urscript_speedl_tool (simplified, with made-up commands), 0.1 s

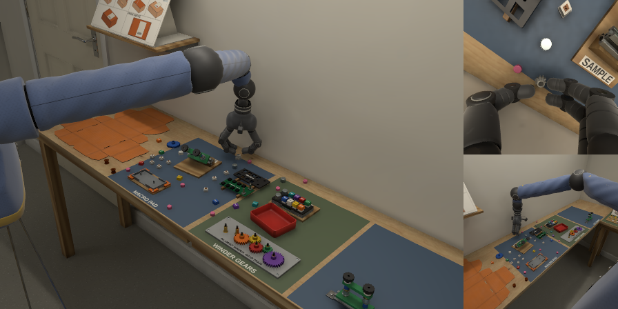R 36 873 1589, -5 99 9, -99 -6 14, 18, tips 0 -21 158, 15 20 160, -15 19 160. Base. Camera 1699, 1 49 87, 100 -1 0

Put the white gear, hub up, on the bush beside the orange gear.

speedl(in_tool([-0.001, 0.001, 0.017, 0.00, 0.00, 0.00]), a=5)
rq_move(225)
set_thumb([0.000, 0.000, 0.000])
set_index([0.000, 0.000, 0.000])
set_middle([0.000, 0.000, 0.000])
set_base([0.000, 0.000, 0.00])
